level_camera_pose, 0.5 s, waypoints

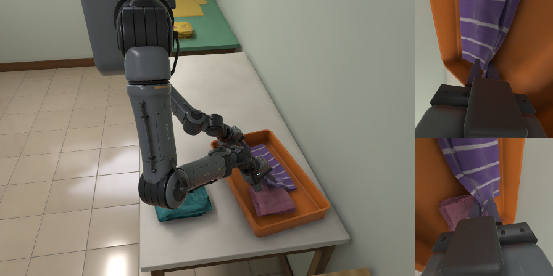R 232 879 835, 62 75 21, 71 -66 24, 18. L 158 903 1037, 62 76 20, -72 65 -24, 19. Base. Camera 933, 0 63 78, 100 0 0
R558720459562575521571434524018 L540726509562576520428565476019 B500500500

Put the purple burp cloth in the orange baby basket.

R559719459562575521572434524018 L540725509
